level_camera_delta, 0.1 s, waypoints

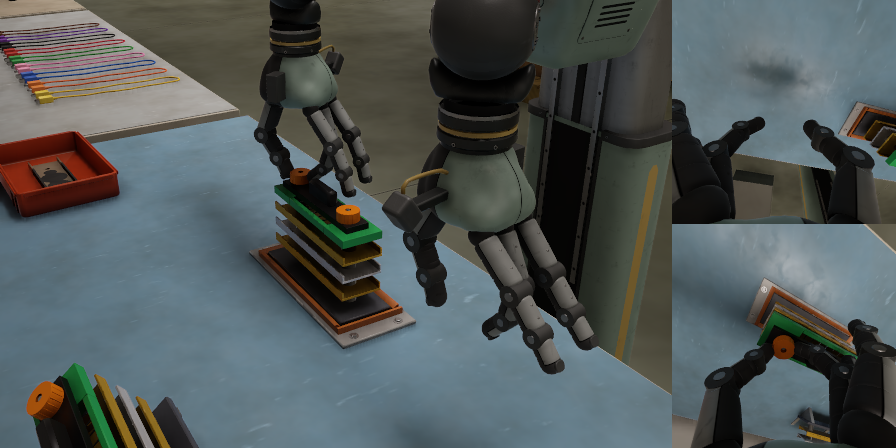R -49 348 856, 0 100 -1, 89 -1 -45, 20, tips 0 -20 144, 23 78 145, 0 17 146, -23 78 145. L 104 340 528, 0 100 0, -64 0 77, 44, tips 0 32 145, 23 -103 129, 0 -30 147, -23 -101 131. Base. Camera 488, -1 45 90, 100 1 0

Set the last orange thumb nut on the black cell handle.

R500500501500499500502t500499500i500500500m500501500r500500499 L500500500500500500501t500500500i500501501m500500500r500498498 B500500500
